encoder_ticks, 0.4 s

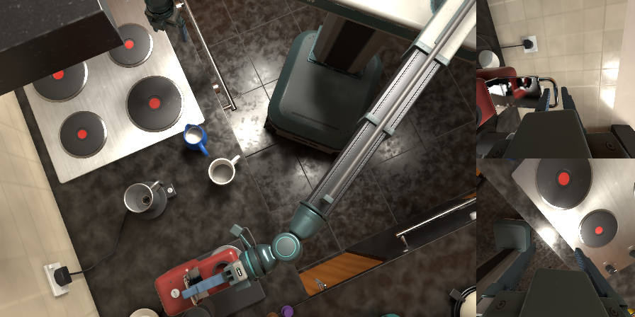R joints 53 54 37 0 -90 -53, 349 -561 175, 0 0 -100, 0 -100 0, 80. L joints -16 183 211 74 -30 14, 980 -220 380, 70 -70 -14, 9 -10 99, 22. Torso joints 837. Camera 803 -171 1353, -14 -6 -99, -36 93 0
2646,54,37,2048,1023,1450,80,1863,183,211,2889,1710,2205,22,837

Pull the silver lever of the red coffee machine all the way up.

2646,54,37,2048,1023,1450,80,1896,149,177,2935,1687,2165,62,837
